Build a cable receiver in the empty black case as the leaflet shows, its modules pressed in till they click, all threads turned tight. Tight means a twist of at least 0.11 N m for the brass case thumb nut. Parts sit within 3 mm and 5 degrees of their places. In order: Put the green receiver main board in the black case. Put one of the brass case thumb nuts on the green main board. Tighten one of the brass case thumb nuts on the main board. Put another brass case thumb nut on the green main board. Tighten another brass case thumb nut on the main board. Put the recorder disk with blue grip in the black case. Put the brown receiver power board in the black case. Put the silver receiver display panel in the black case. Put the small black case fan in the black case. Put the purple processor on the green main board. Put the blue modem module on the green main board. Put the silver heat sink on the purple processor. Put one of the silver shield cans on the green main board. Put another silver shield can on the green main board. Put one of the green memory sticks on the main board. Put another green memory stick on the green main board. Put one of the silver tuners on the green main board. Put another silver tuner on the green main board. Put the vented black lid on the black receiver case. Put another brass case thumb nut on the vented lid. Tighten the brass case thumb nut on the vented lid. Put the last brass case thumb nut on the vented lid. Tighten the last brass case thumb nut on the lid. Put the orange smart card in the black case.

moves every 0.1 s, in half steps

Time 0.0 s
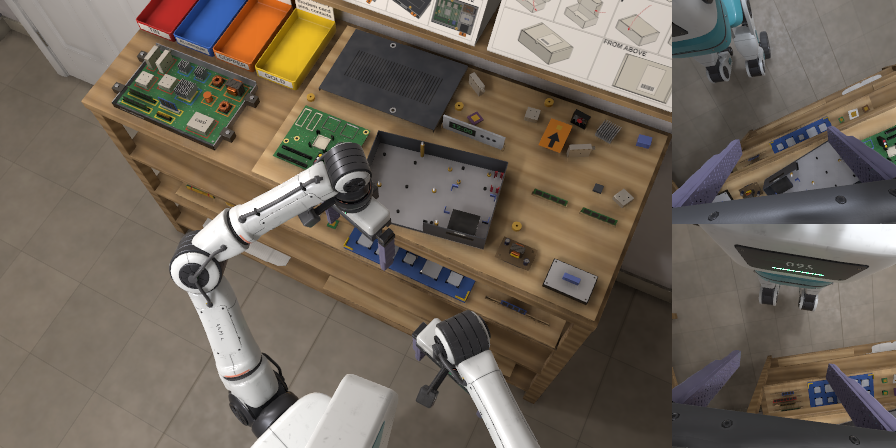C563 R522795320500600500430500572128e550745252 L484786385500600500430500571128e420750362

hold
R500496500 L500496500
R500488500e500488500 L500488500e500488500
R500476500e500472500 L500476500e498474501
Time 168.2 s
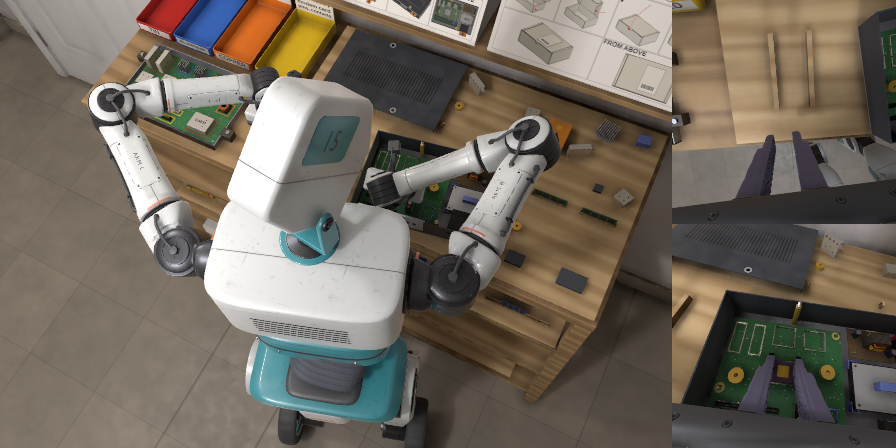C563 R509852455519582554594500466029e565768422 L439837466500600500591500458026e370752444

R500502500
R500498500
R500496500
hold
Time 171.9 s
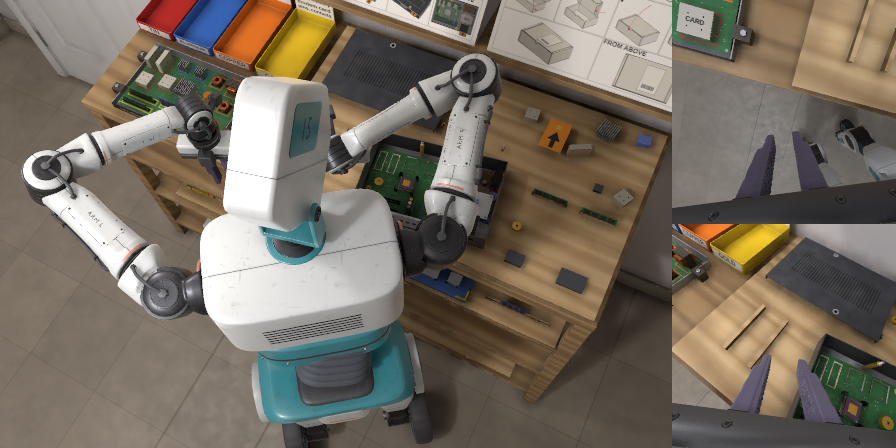C563 R472833465500584555600500500039e540756451 L402837451500600500600500492026e344752406

R502500501
R504500501 L502500501
hold
hold
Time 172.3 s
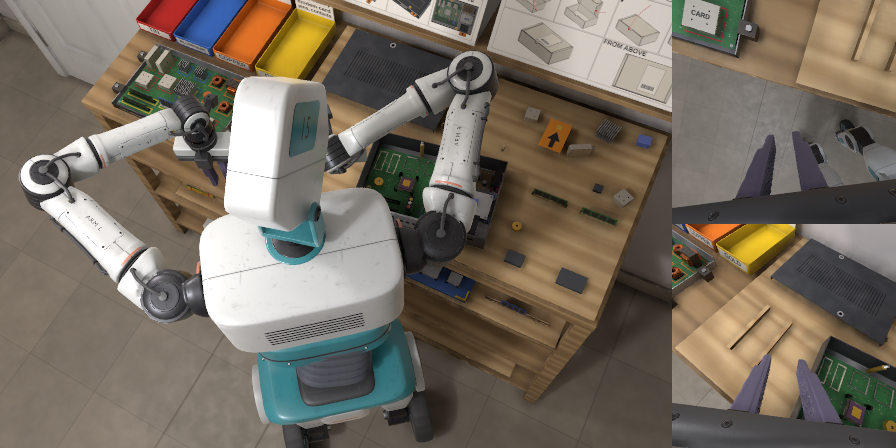C563 R471833466499584555600500502039e540756452 L401837451500600499600500493026e344752405

hold
E494500
E474498
E444495
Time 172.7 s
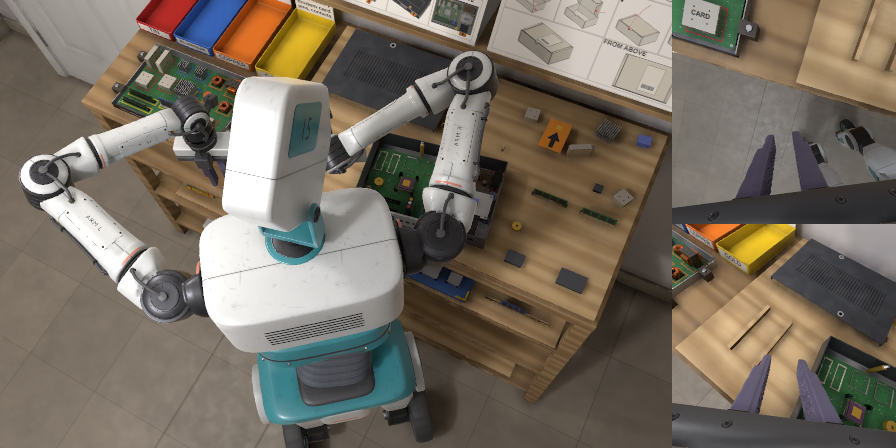C563 R471833466499584555600500502039e540756452 L401837451500600499600500493026e344752405

E419493
E411493
E425494
E454497
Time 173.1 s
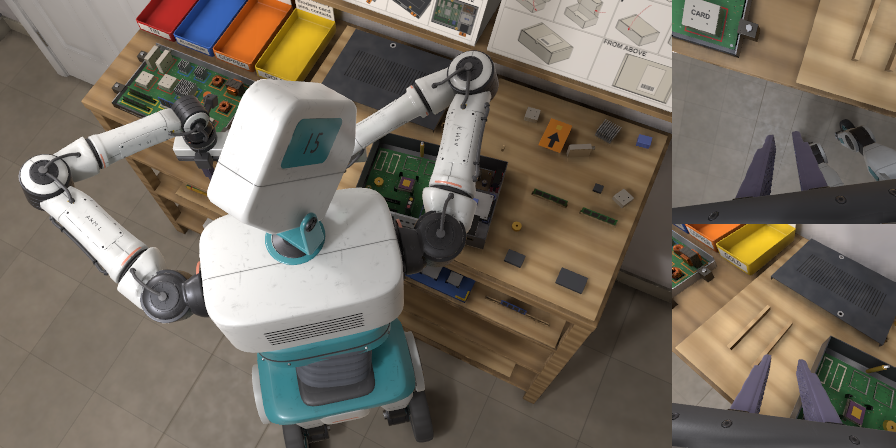C563 R471833466499584555600500502039e540756452 L401837451500600499600500493026e344752405

hold
hold
hold
hold
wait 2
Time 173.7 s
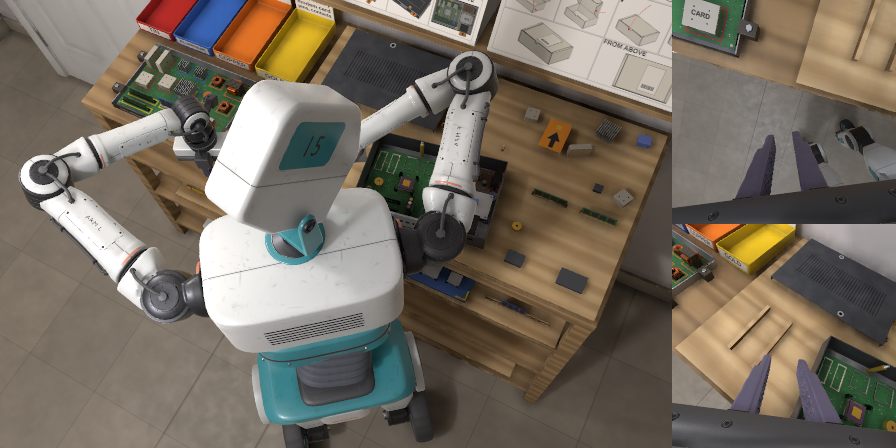C563 R471833466499584555600500502039e540756452 L401837451500600499600500493026e344752405

R500500500503506500500
R498498501506516500500
R498498504507524499500
R498498504509532498500
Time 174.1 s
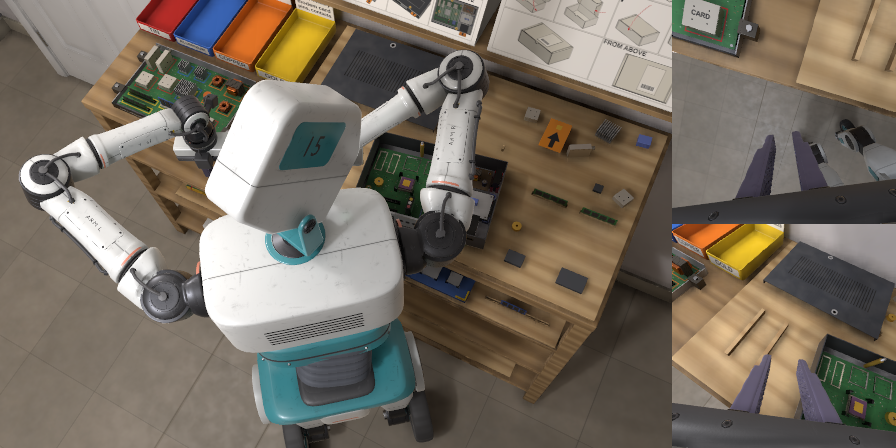C563 R471833466505582558600500491039e534756453 L401837451500600499600500493026e344752405

R500498503510536496500
R500498503511536498500e437500507
R500498503510534496500e436482500
R503498503507534496500e437466491
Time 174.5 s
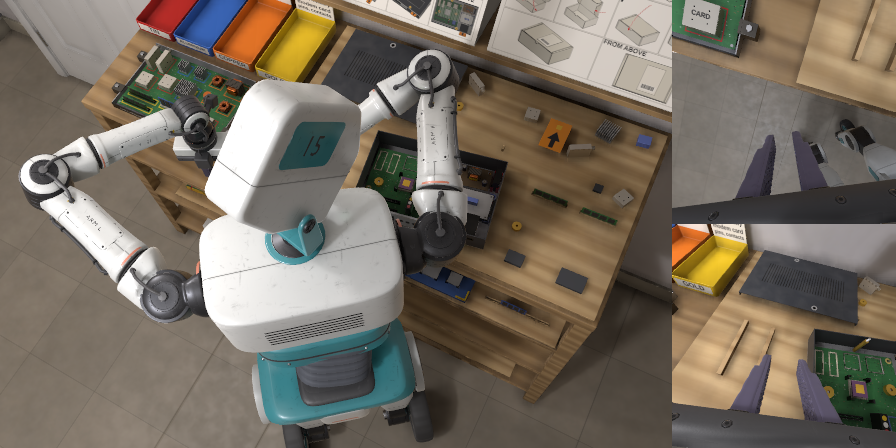C563 R471833467523577560593500464039e520755454 L401837451500600499600500493026e344752405

R514504509503536500500e464470492
R526512517495534504500e504492499
R546520526490532506500e544510504
R567524532488528508500e568514502
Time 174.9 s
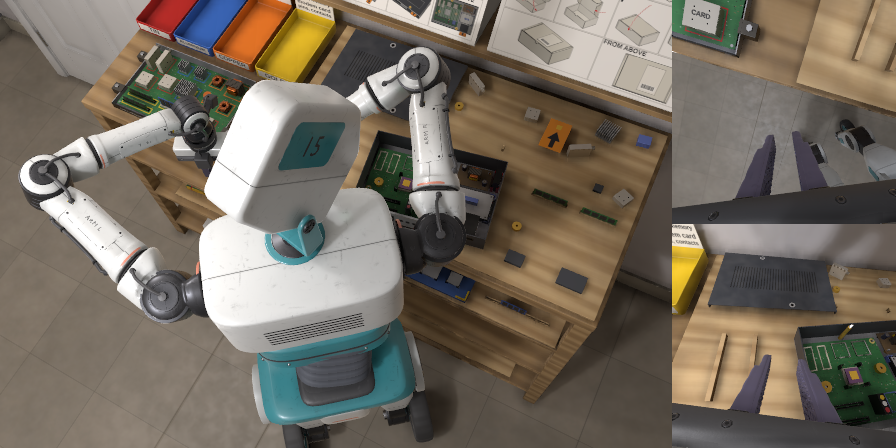C563 R477835470537579550581500441039e519753454 L401837451500600499600500493026e344752405

R587514530498522501500
R603504527509518492500
R610498523515516487500
R609496522517514483500
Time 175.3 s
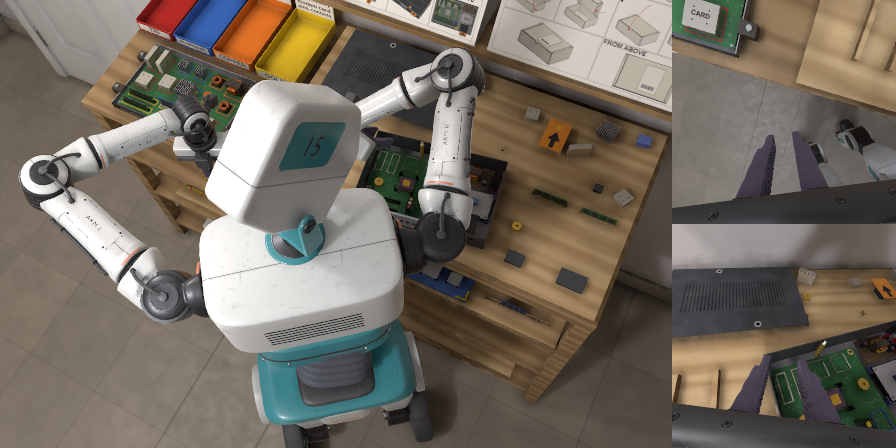C563 R499837477547575547571500429039e534754452 L401837451500600499600500493026e344752405

R609496522515514481500e546496489
R611496520512512484500e549494484
R610500513509506489500e566496475
R607502505508500493500e588502464
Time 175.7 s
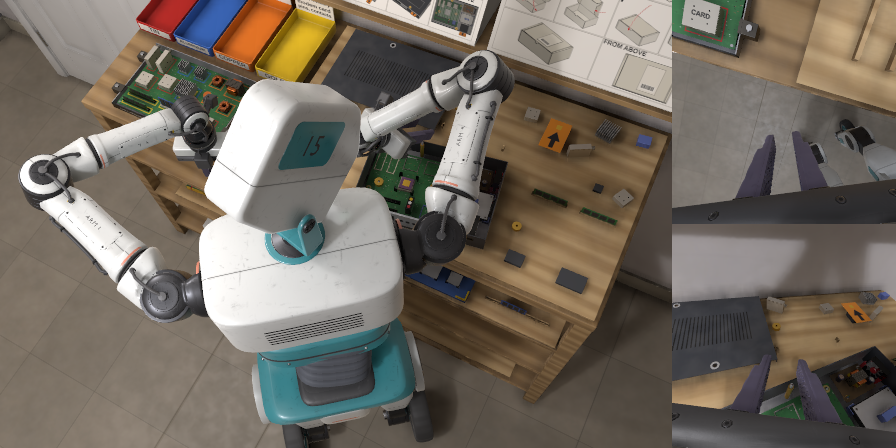C563 R523837481558565549565500424039e548753448 L401837451500600499600500493026e344752405

R605504499503494497500e614524446
R605508496500490500500e633546421
R605510493498488501500e636560395
R603508493498488501500e624566374
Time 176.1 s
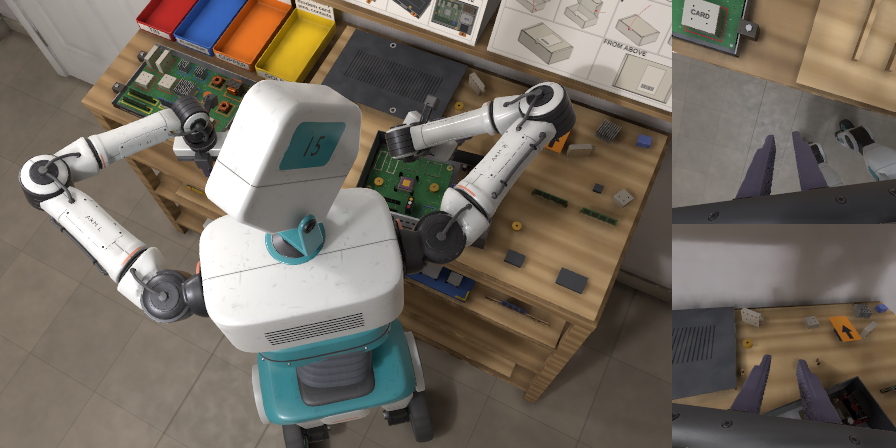C563 R547838480555564554570500428039e576762431 L401837451500600499600500493026e344752405

R603508493498488501500e605568356
R605508493498488501500e582560344
R607508492498490501500e558550344
R607508492498490501500e534534354 Le501500502
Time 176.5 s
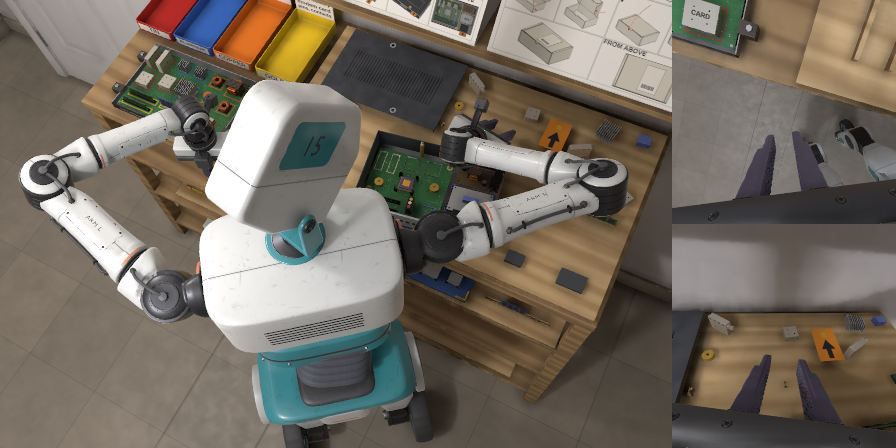C563 R570840479549566557576500435039e595775397 L401837451500600499600500493026e344752405

R605506493499488498500e518520368
R607506492499488498500e504516383
R605508493498488501500e496514400
R605510493497488503500e491508420
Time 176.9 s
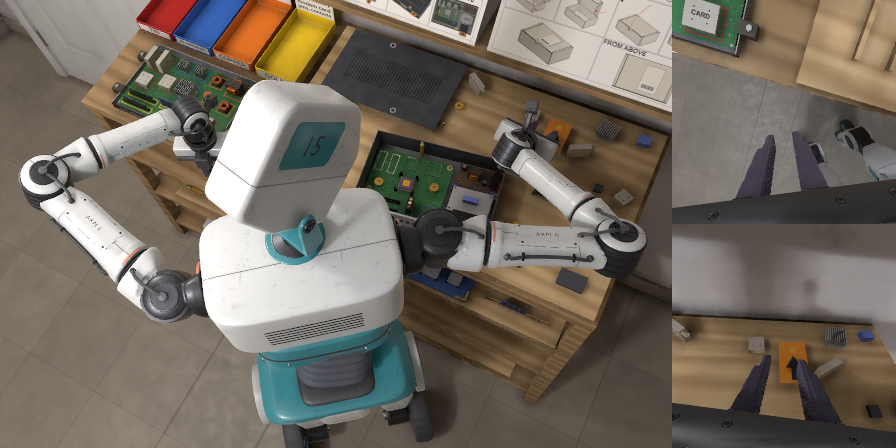C563 R594842477543567560581500442039e596779371 L401837451500600499600500493026e344752405

R603510493498488501500
R601508494498488501500
R603508493498488501500
R603508493498488501500
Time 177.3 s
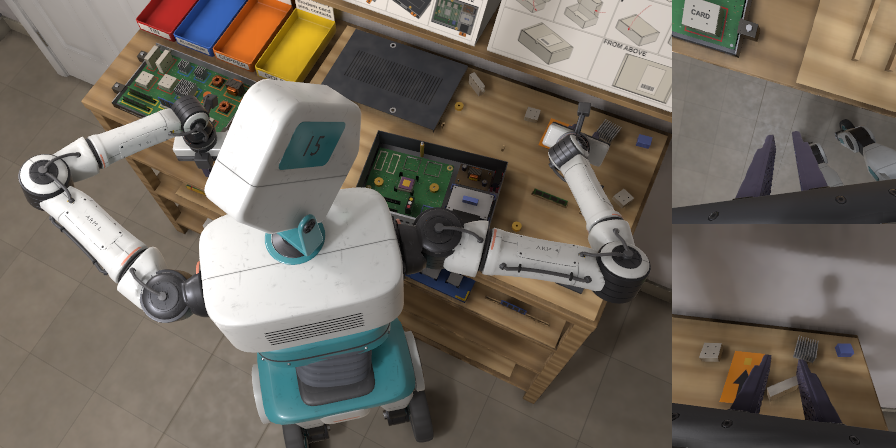C563 R617844476536569563586500450039e595777361 L401837451500600499600500493026e344752405

R603508493497488500500
R603508493497488500500e506480516
R598508494498488501500e506496522
R594508495498488501500e506508529
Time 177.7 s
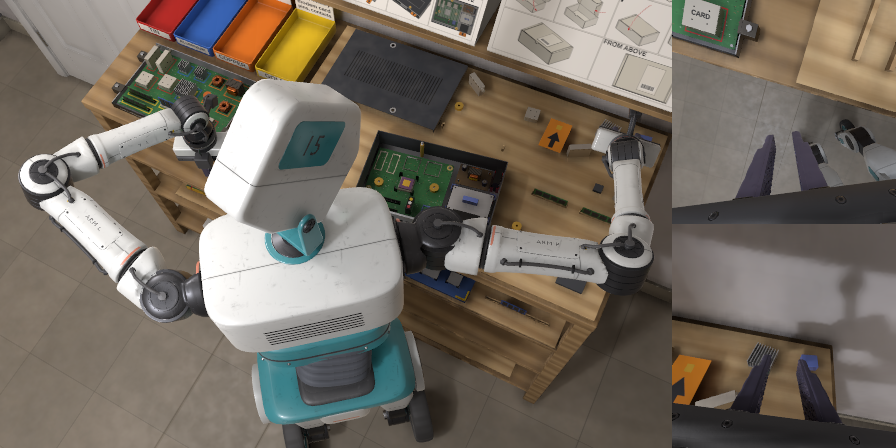C563 R640846474530570564591500458039e596773364 L401837451500600499600500493026e344752405

R571514502499492498500e505512533
R539520508499496498500
R517516507
hold
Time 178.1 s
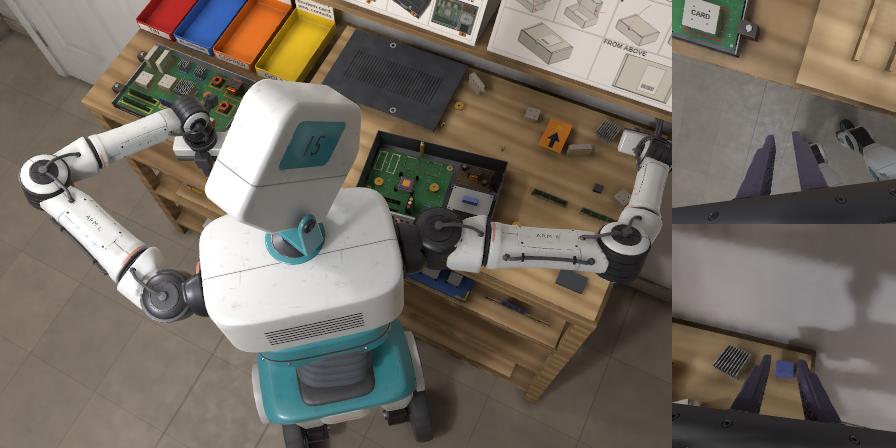C563 R650849475527571565592500462039e596775370 L401837451500600499600500493026e344752405

hold
R500500500
hold
R498502501
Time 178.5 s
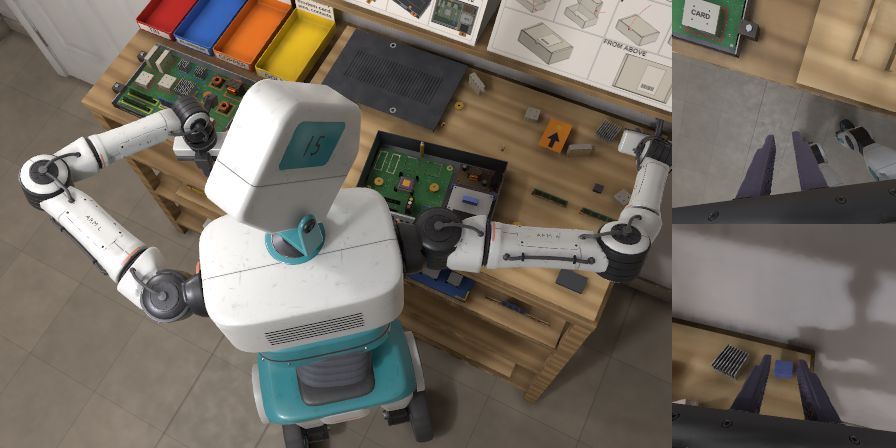C563 R651849475527571565592500461039e596775370 L401837451500600499600500493026e344752405

R502510506500498500500
R508522512500496500500
R510528515
R507526515
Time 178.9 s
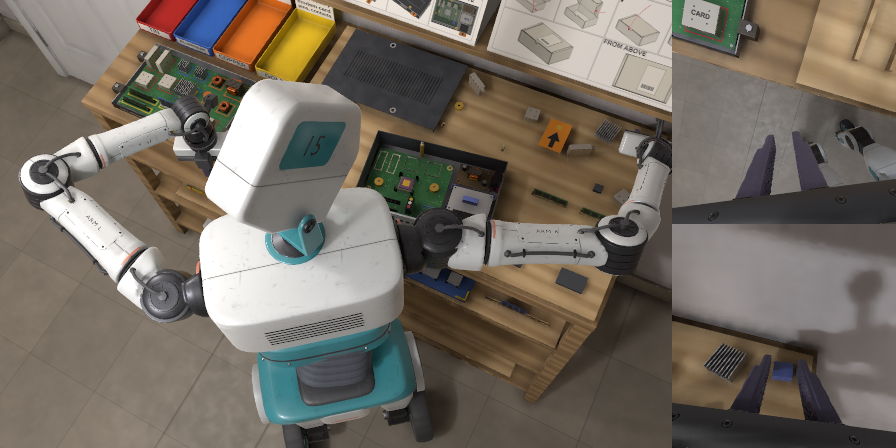C563 R652854478526571566593500463039e597777374 L401837451500600499600500493026e344752405

R502516509
R501506502
hold
R500500500500500500461
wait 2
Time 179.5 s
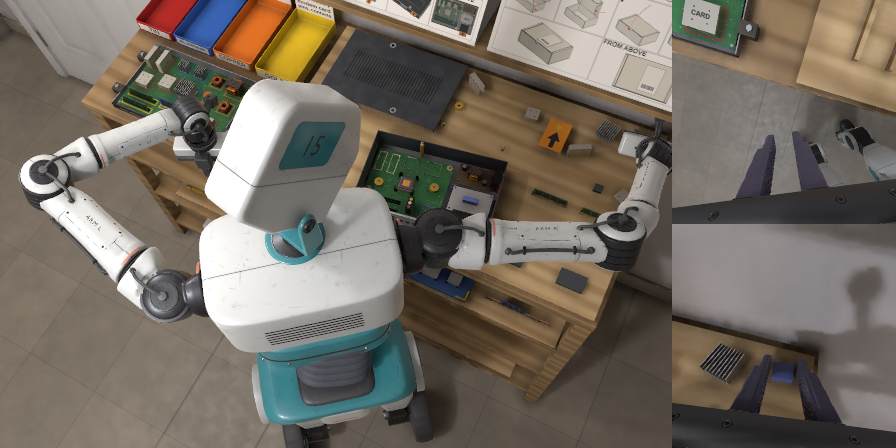C563 R652855478526571566593500463039e597778376 L401837451500600499600500493026e344752405

hold
hold
hold
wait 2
R499498498
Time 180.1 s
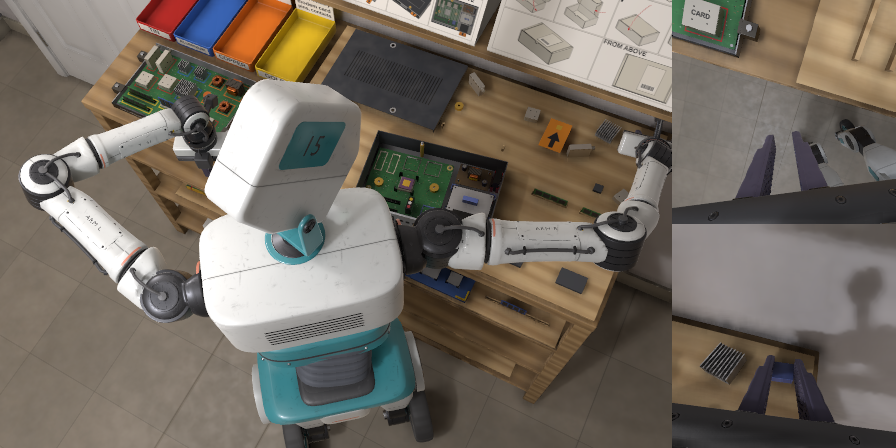C563 R652855478526571566593500463029e597778376 L401837451500600499600500493026e344752405

R488488495503496500500
R472478490504488499500
R446472478506478498500
R420470469509470498500
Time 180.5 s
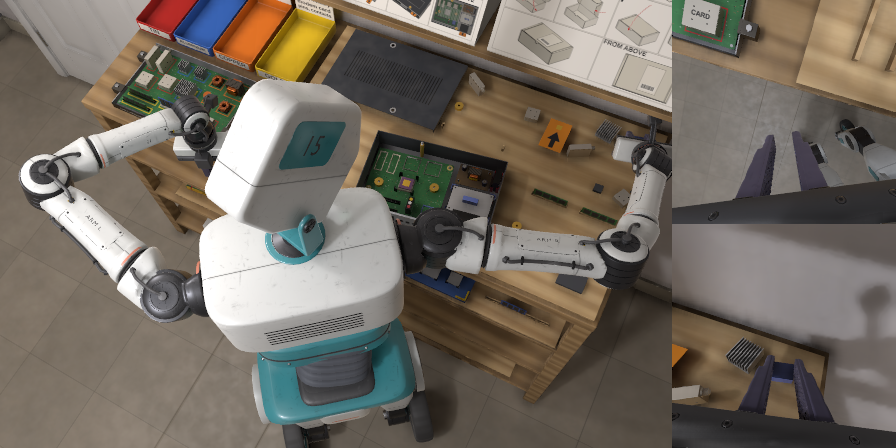C563 R643850475519568571597499474029e596778368 L401837451500600499600500493026e344752405

R408470464511464498500e478534411
R405470464511462501500e471544414
R405470464511462501500e468544427
R405468464511462501500e467540438
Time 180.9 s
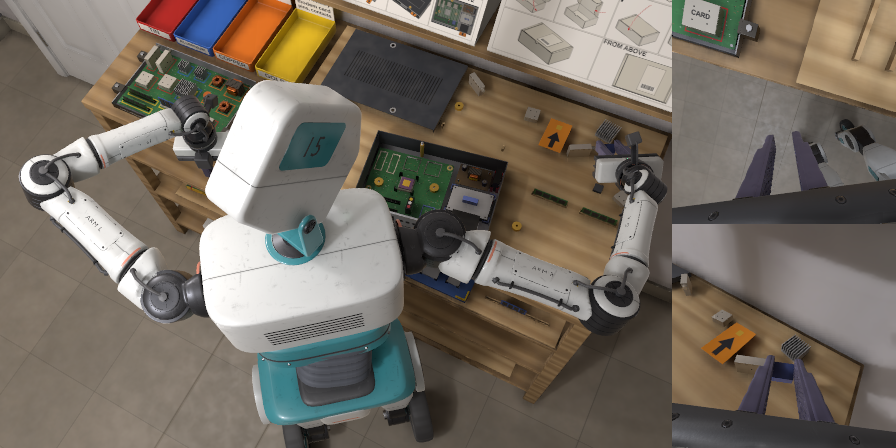C563 R623844466499562579600499501029e590785350 L401837451500600499600500493026e344752405

R410474464507462502500e473532457
R420478466498462501500e483516475
R442488476489466499500e502490499
R466498485480470496500e518474524
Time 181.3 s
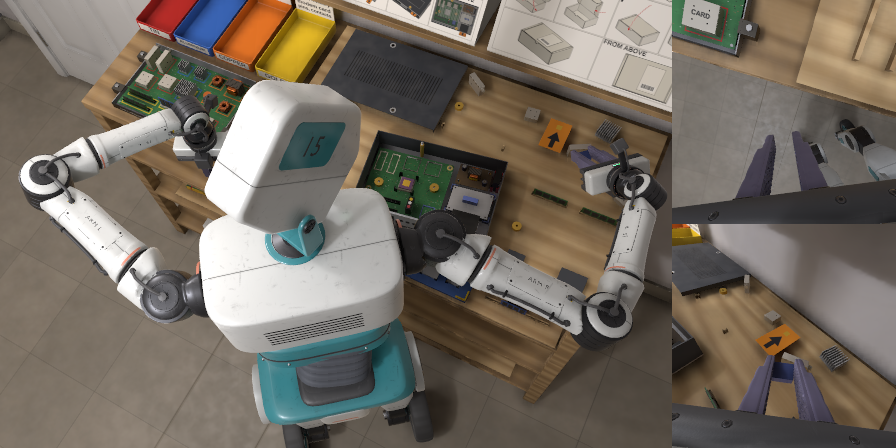C563 R608840460480565573596499527029e587788343 L401837451500600499600500493026e344752405

R465504488478470496500
R453502485481468493500
R426500482488468495500
R399498479496466498500e495496488
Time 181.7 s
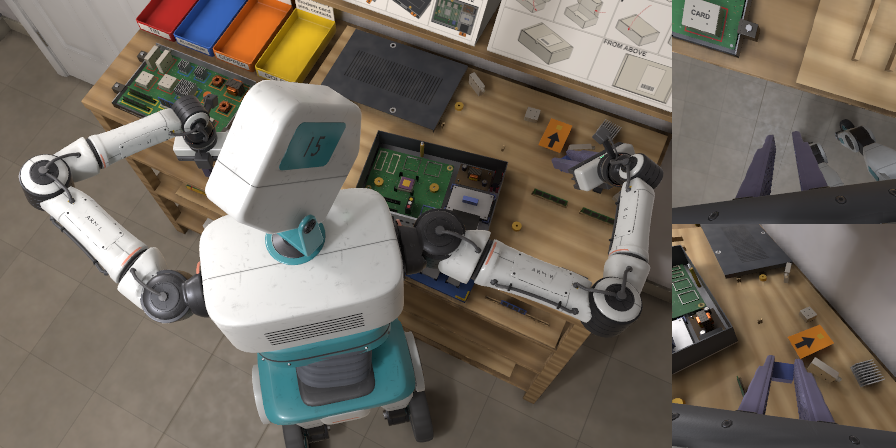C563 R594840456467574558587500550029e590782348 L401837451500600499600500493026e344752405

R390496477501466502500e491508484
R387496477503466503500e494506490
R387498477501464502500e496504493
R388496478501464502500
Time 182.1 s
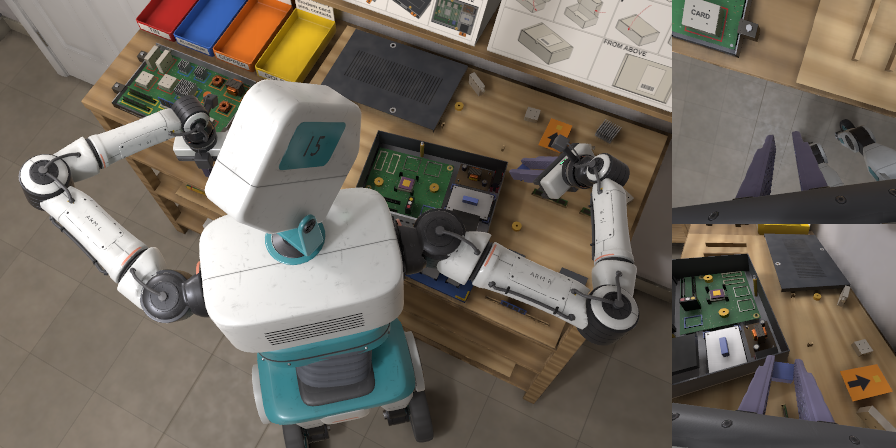C563 R569839451452573548570499571029e588783344 L401837451500600499600500493026e344752405

R388496478500466503500
R388496475500466503500e506498513
R388496475501466504500e507504518
R391496475501464504500e512500526
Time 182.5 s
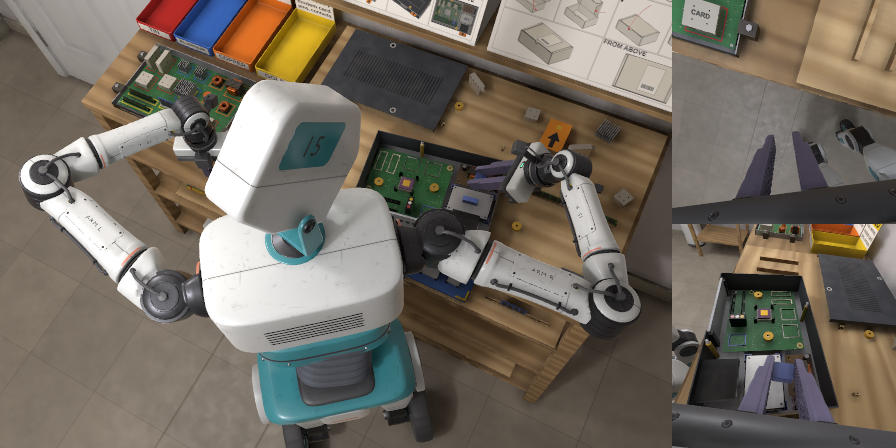C563 R544839445440572534549500587029e590782347 L401837451500600499600500493026e344752405

R407496478501464502500e515500535
R426498479501464502500
R454500484500462503500
R477502488498462501500
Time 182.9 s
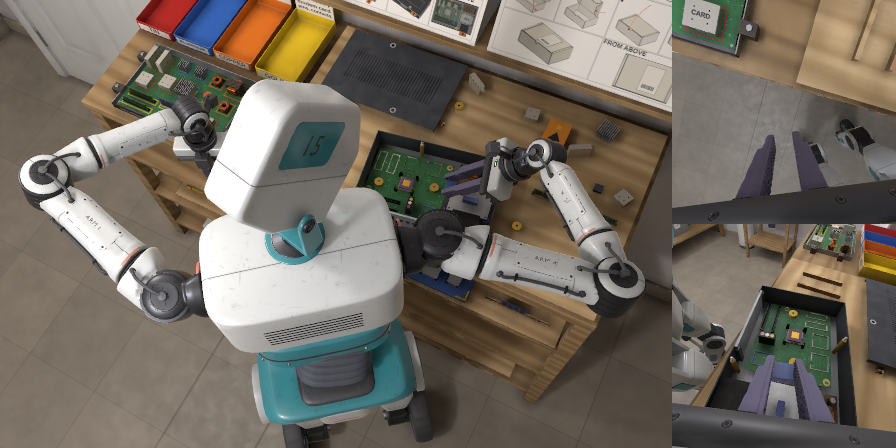C563 R530838441432571516522500597029e593782356 L401837451500600499600500493026e344752405

R488502492500462500500
R492502491500464500500
R492502491500464500500
R492504491500462500500
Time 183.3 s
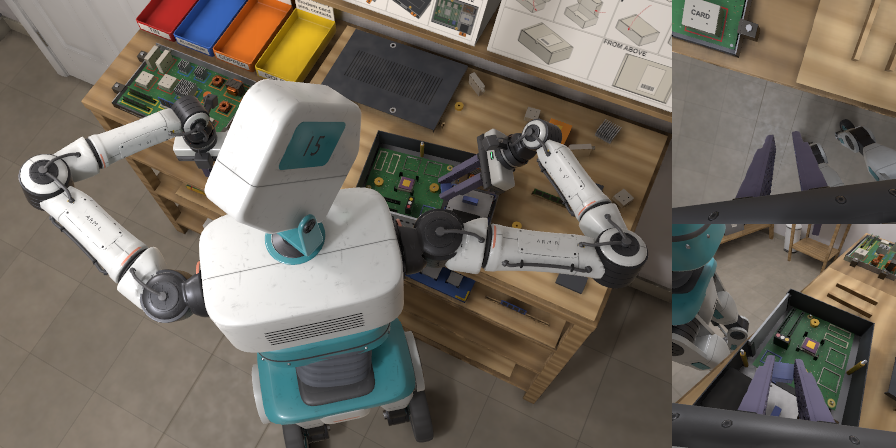C563 R528839439430571496493500600029e596780369 L401837451500600499600500493026e344752405

R492504491500462500500
R494502490500464500500
R494502490500464500500
R494502490500464500500
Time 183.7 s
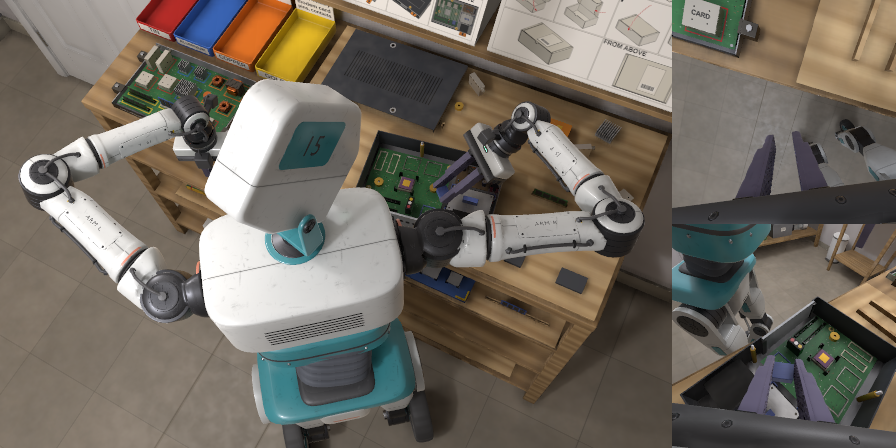C563 R526839437434571476465500594029e597777383 L401837451500600499600500493026e344752405

R495504491499462498500
R495504491499462498500
R495502491500464500500
R495502491500464500500
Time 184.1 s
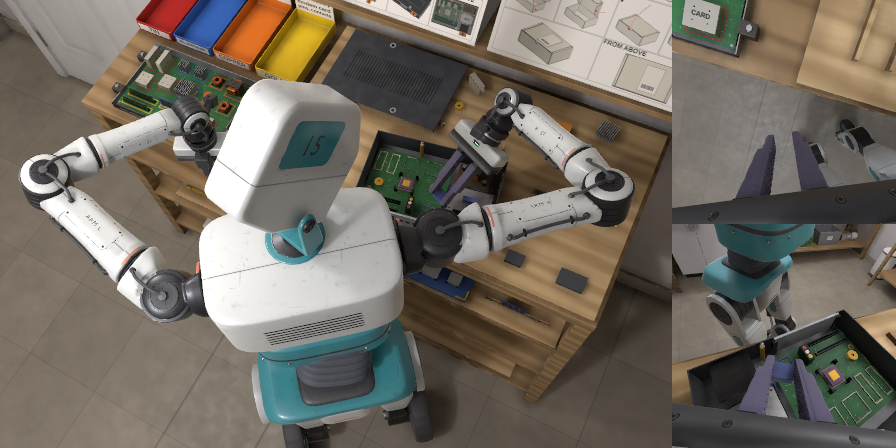C563 R525840435444571457440500580029e595774396 L401837451500600499600500493026e344752405

R496502493500464500500
R496502493500462500500
R498502491500462500500
R499502493500464500500
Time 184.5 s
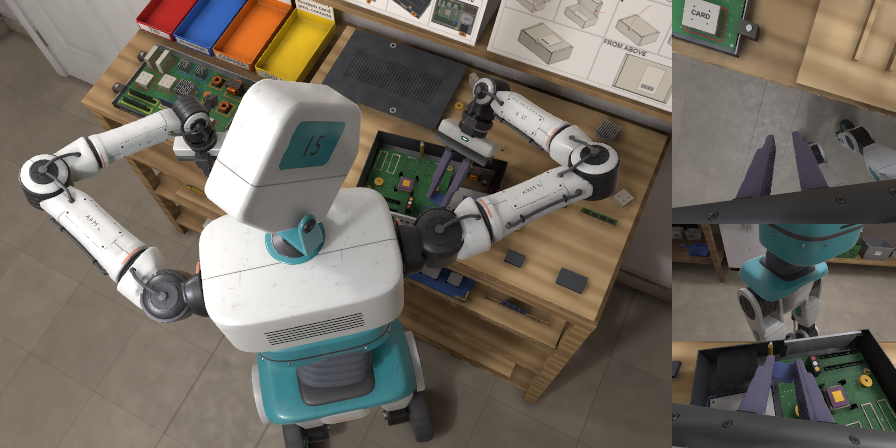C563 R525841433459571443419500559029e591772409 L401837451500600499600500493026e344752405

R498504494500464500500e474486549
R498504494500462500500
R499502496502462499500
R500502494502464499500
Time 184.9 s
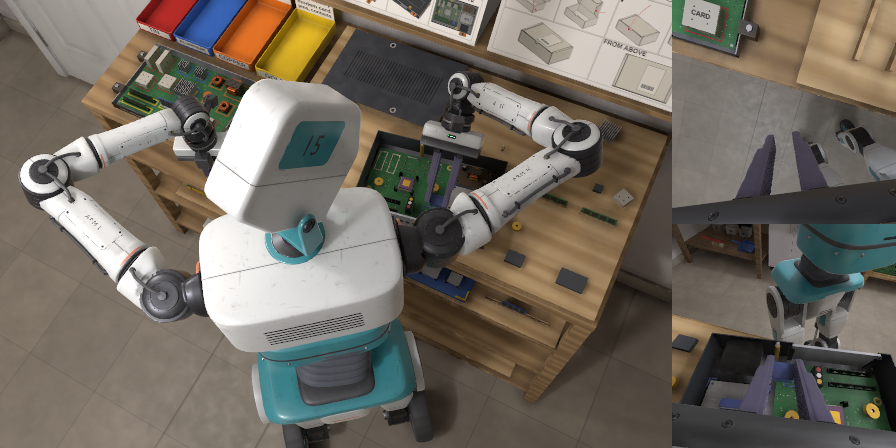C563 R524841432477571434406500533029e585770420 L401837451500600499600500493026e344752405

R499502496500464500500
R499504496500462500500
R499502496500462500500e469488538
R499502498500464500500
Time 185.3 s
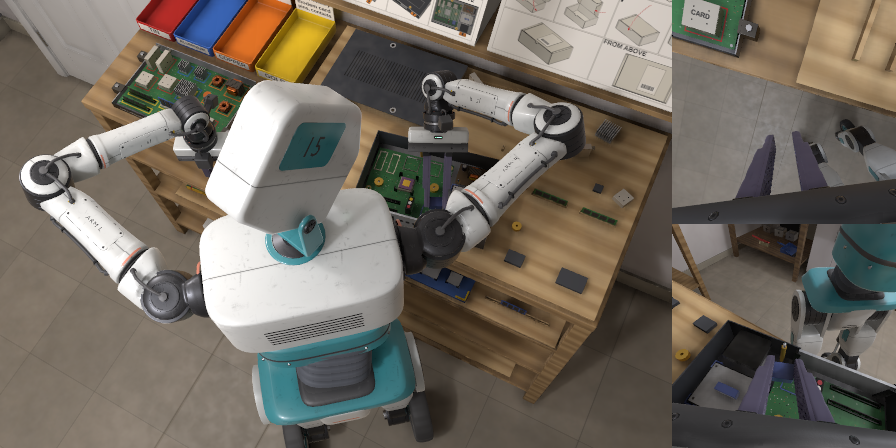C563 R524842431497571430400500505029e578769429 L401837451500600499600500493026e344752405

R499502498500464500500
R499502498498464501500
R500502497498464501500
R500504500500462500500
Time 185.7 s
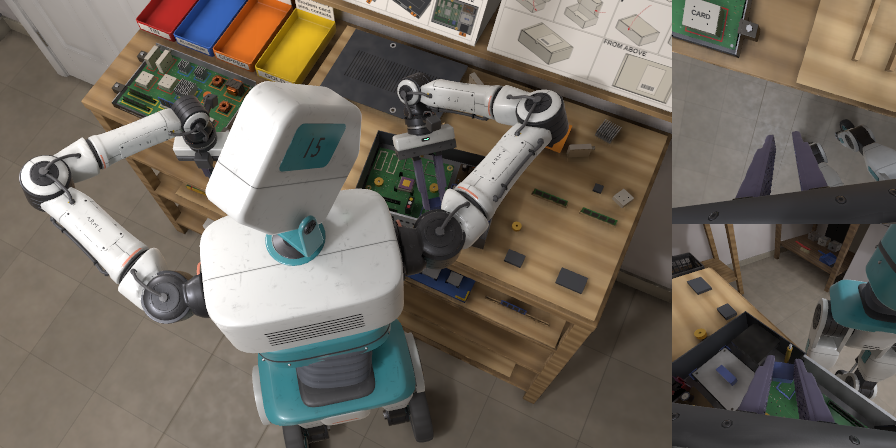C563 R524842431517571431403500476029e571768436 L401837451500600499600500493026e344753405

R497504500500462500500
R497502500500464500500
R498502501500464500500
R500502500500462500500e467494523
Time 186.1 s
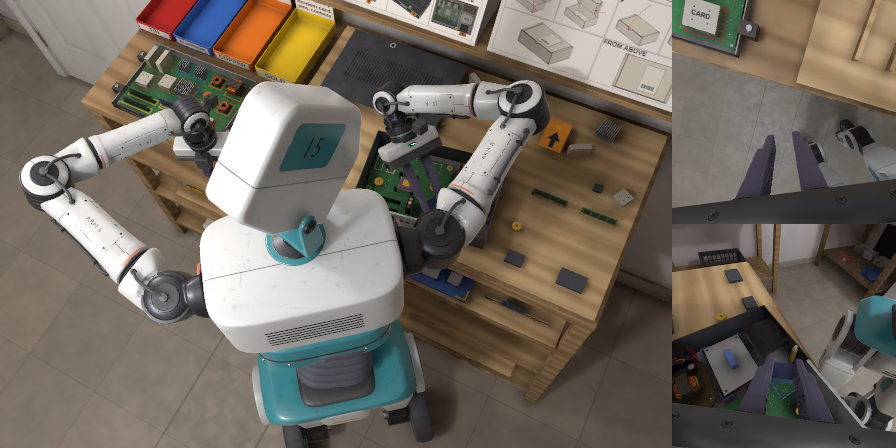C563 R524843431536571439414500449029e564768442 L401837451500600499600500493026e344753405

R498502501500462500500
R497504503500464500500
R498504504500464500500
R498502504500462500500
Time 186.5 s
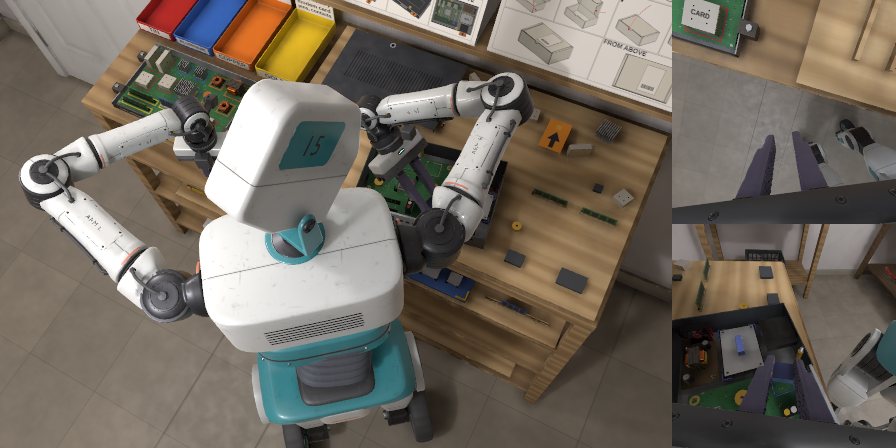C563 R523844432552571452432500426029e556767447 L401837451500600499600500493026e344752405

R495502504500462500500e469492516
R495502504500464500500
R495502504500464500500
R495504504500466500500
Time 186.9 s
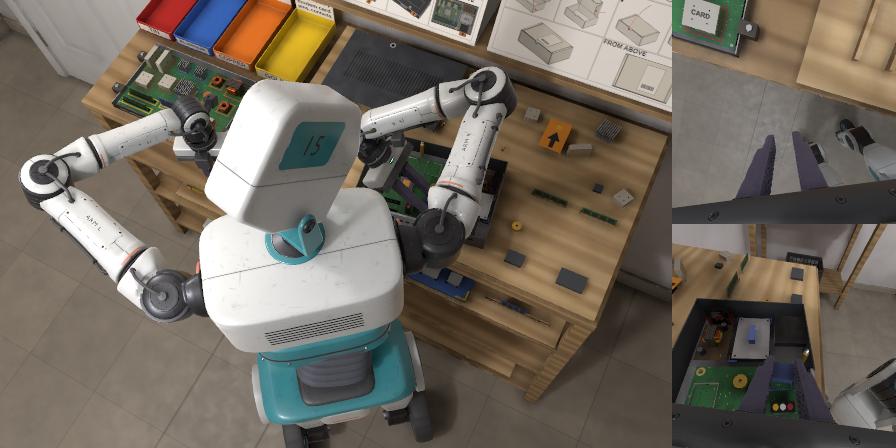C563 R522844432564571469456500410029e549767450 L401837451500600499600500493026e344752405

R497510503500474500500
R498518501500484500500
R498514501
R498504501500498500500
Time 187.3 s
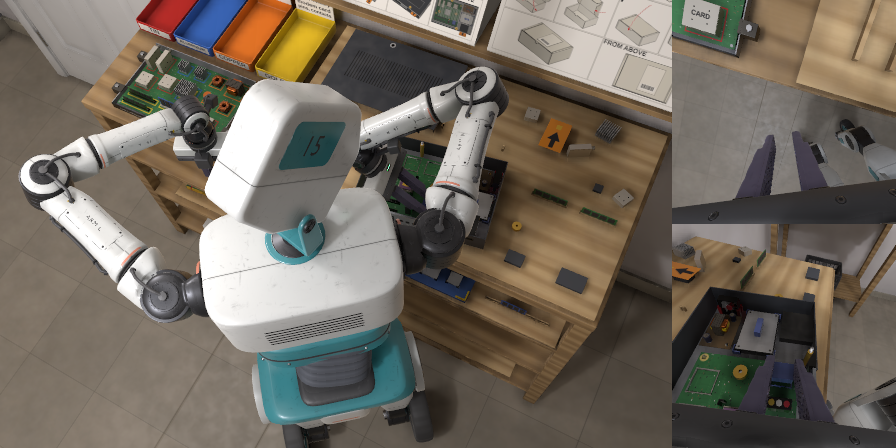C563 R522847433567570476466500406029e545768452 L401837451500600499600500493026e344752405

hold
R500500500
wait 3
R502500499
hold
hold
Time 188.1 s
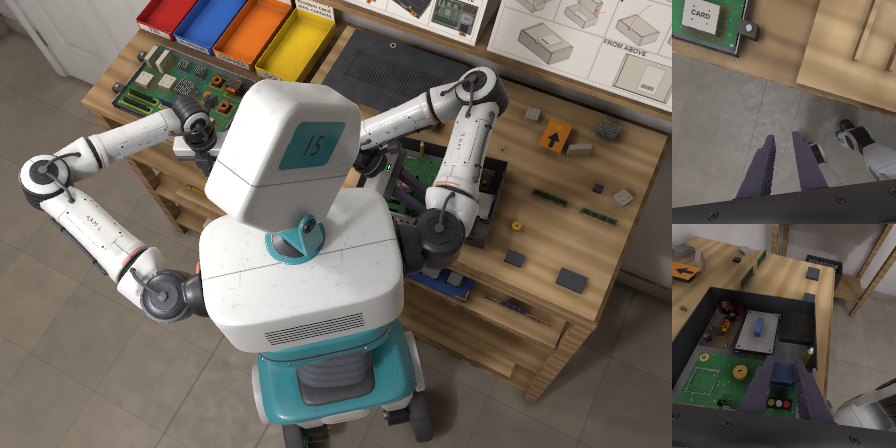C563 R522847433567571476466500406029e545768452 L401837451500600499600500493026e344752405

hold
R500510500500500503500
R500522500
R500522500
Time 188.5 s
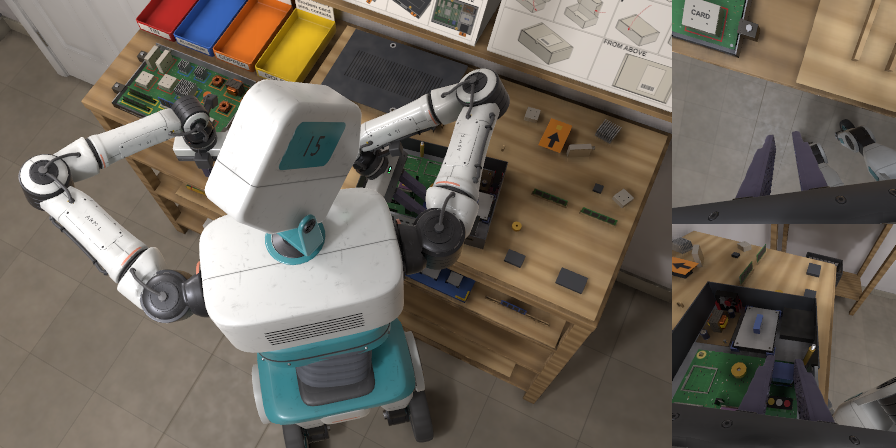C563 R522850433566571476466500406029e546770452 L401837451500600499600500493026e344752405

R498516501
R500516500
R500518497e494502502
R500522497
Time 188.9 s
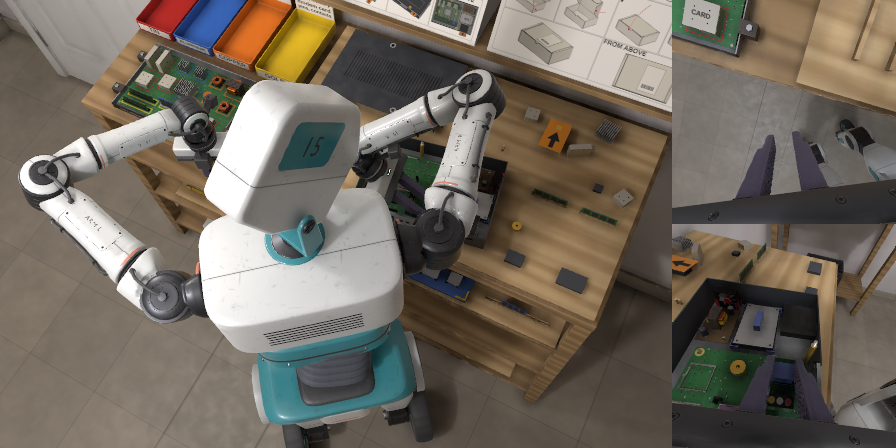C563 R522852433567570476466500406029e544771452 L401837450500600500600500493026e344752405

R499530496
R500536494500500506500
R499538496
hold
